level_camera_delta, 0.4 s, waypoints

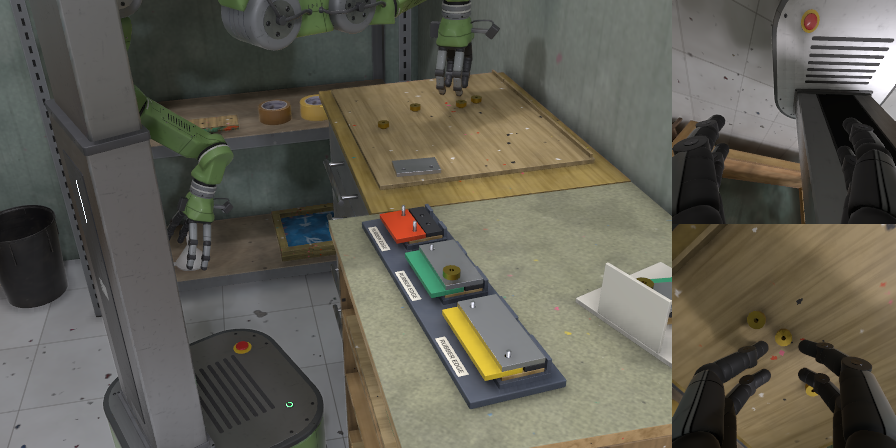R 229 538 1503, 0 100 0, -37 0 -93, 33, tips 18 -25 147, 18 24 147, -18 24 147, -18 -24 146. L -410 913 1471, -36 91 -22, 53 0 -85, 126, tips 18 74 147, 18 -74 147, -18 -74 147, -18 74 147. Base. Camera 1465, -3 50 86, 100 5 0

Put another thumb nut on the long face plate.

R501535500500500500501t500500500i500500500m500500500r500499500 L500500500500500500500 B500500500
